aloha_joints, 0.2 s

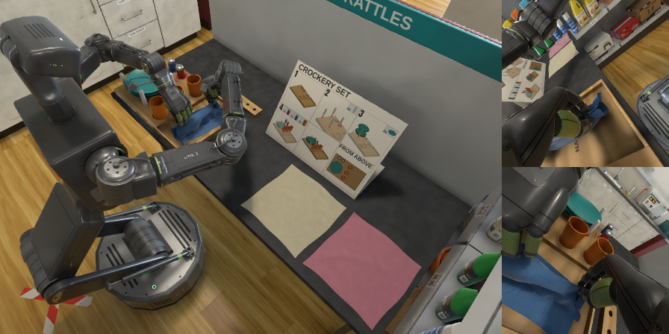R joints 77 13 -71 72 96 -72 -40, 507 58 864, -1 -1 -100, -6 100 0, 0, tips 15 41 124, 21 54 126, 4 52 124, -13 48 122, -28 49 109. L joints 72 46 -73 125 88 -63 -10, 345 51 865, 0 0 -100, -8 100 0, 0, tips 16 -44 124, 21 -63 125, 4 -54 126, -13 -53 122, -28 -55 109. Torso joints 322. Base. Camera 21 -759 1753, 37 44 -82, 76 -65 0
[1.260, 0.799, -1.282, 2.182, 1.536, -1.104, -0.172, 0.00, 0.016, -0.044, 0.124, 0.021, -0.063, 0.125, 0.004, -0.054, 0.126, -0.013, -0.053, 0.122, -0.028, -0.055, 0.109, 1.340, 0.224, -1.245, 1.248, 1.677, -1.254, -0.702, 0.00, 0.015, 0.041, 0.124, 0.021, 0.054, 0.126, 0.004, 0.052, 0.124, -0.013, 0.048, 0.122, -0.028, 0.049, 0.109, 0.322, 0.000, 0.000, 0.000]

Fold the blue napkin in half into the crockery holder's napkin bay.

[1.244, 0.820, -1.285, 2.187, 1.533, -1.095, -0.192, 0.01, 0.016, -0.053, 0.120, 0.021, -0.060, 0.123, 0.004, -0.049, 0.124, -0.013, -0.053, 0.122, -0.028, -0.055, 0.109, 1.331, 0.211, -1.250, 1.237, 1.667, -1.242, -0.704, 0.00, 0.016, 0.049, 0.121, 0.021, 0.047, 0.123, 0.004, 0.051, 0.124, -0.013, 0.048, 0.122, -0.028, 0.049, 0.109, 0.322, 0.000, 0.000, 0.000]
